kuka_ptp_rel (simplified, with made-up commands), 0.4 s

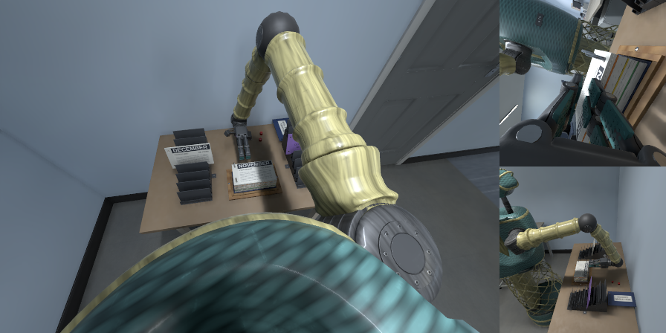R joints 108 18 6 84 5 -106 -77, 574 -277 856, -93 36 -10, 9 -3 -100, 13. Torso joints 638. Base. Head -30 54. Camera 115 -39 1477, 51 -29 -81, -50 -87 0

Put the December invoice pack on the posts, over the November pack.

PTP_REL {A1 11.94, A2 -1.50, A3 -1.52, A4 6.43, A5 -0.68, A6 8.88, A7 1.83}
SET_torso({t1 -0.9})
